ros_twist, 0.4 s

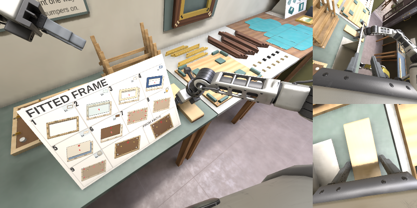R 499 -256 18, 38 11 -92, 28 -96 0, 85. L 470 68 362, -13 -76 -64, -82 -29 50, 36. Base. Head -16 51. Camera 113 -21 531, 60 -17 -78, -27 -96 0

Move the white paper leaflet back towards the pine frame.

right_twist: {linear: {x: 0.000, y: -0.002, z: 0.027}, angular: {x: 0.00, y: 0.00, z: 0.00}}
right_gripper: {position: 0.085}
left_twist: {linear: {x: 0.000, y: 0.000, z: 0.000}, angular: {x: 0.00, y: 0.00, z: 0.00}}
left_gripper: {position: 0.036}
cmd_vel: {linear: {x: 0.000, y: 0.000}, angular: {z: 0.000}}
head: {pan: 0.00, tilt: 0.00}
